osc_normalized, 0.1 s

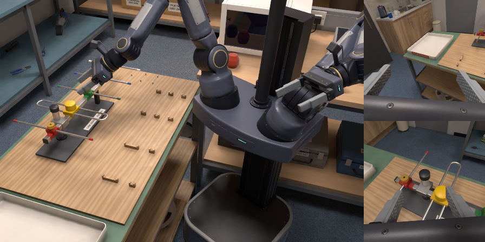R 509 -440 255, 66 -47 -58, -58 -82 0, 70. L 294 256 422, 84 -44 -31, -52 -81 -27, 110. Base. Camera 1077 577 972, -58 -53 -62, -68 73 1

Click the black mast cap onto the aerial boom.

[-0.006, 0.003, 0.001, 0.000, 0.000, 0.000, -0.27, 0.000, 0.000, 0.000, 0.000, 0.000, 0.000, -1.00, 0.000, 0.000, 0.000]
